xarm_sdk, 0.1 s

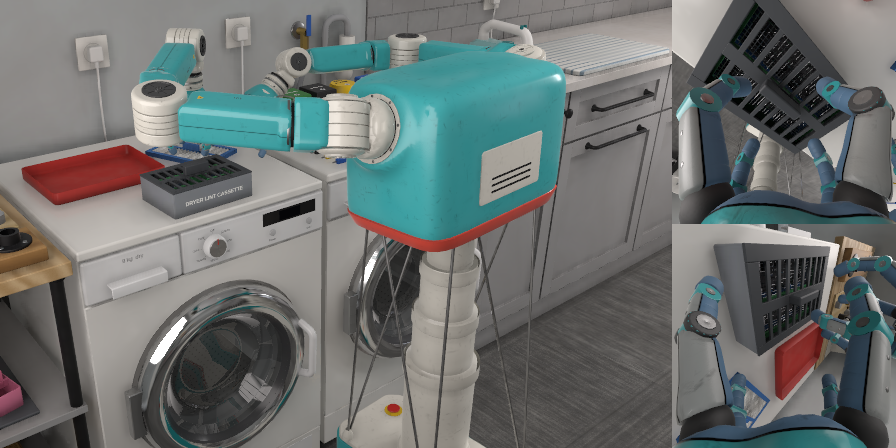R 482 189 122, 2 78 -63, 72 43 55, 126, tips 0 -73 123, 72 0 123, 0 72 123, -72 0 123. L 481 307 123, 0 0 -100, 100 -5 0, 80, tips 0 47 123, 46 0 123, 0 -46 123, -46 0 123. Base. Camera -846 1151 674, 65 -63 -43, -69 -73 1
right.set_servo_cartesian([482.0, 188.7, 122.2, 138.7, -33.1, 146.5])
right.set_gripper_position(850)
right.move_thumb(0.0, -72.6, 123.2)
right.move_index(72.4, 0.0, 123.3)
right.move_middle(0.0, 72.4, 123.3)
right.move_ring(-72.4, 0.0, 123.3)
left.set_servo_cartesian([480.6, 306.7, 123.5, -179.8, -0.2, 87.1])
left.set_gripper_position(537)
left.move_thumb(0.0, 46.6, 123.5)
left.move_index(46.4, 0.0, 123.2)
left.move_middle(0.0, -46.4, 123.2)
left.move_ring(-46.4, 0.0, 123.2)
base.move(0.0, 0.0, 0.0)

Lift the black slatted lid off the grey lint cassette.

right.set_servo_cartesian([482.5, 190.0, 120.6, 138.2, -33.4, 146.4])
right.move_middle(0.0, 72.3, 123.3)
left.set_servo_cartesian([483.0, 306.6, 123.0, -179.6, -0.5, 88.1])
left.set_gripper_position(538)
left.move_thumb(0.0, 46.6, 123.6)
left.move_index(47.2, 0.0, 123.3)
left.move_middle(0.0, -47.2, 123.3)
left.move_ring(-47.2, 0.0, 123.3)
